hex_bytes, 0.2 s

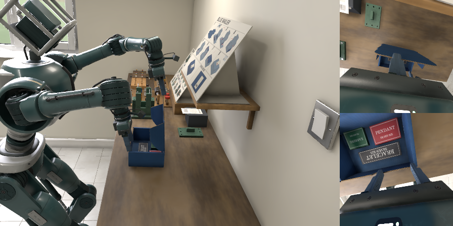R -134 605 1037, 23 97 1, 4 0 -100, 74. L -2 397 1140, 26 96 1, 5 0 -100, 0. Base. Camera 1487, 3 40 92, 100 -7 0

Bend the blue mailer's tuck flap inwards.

80080080080080080053472F8027E8800800800FFF800800800
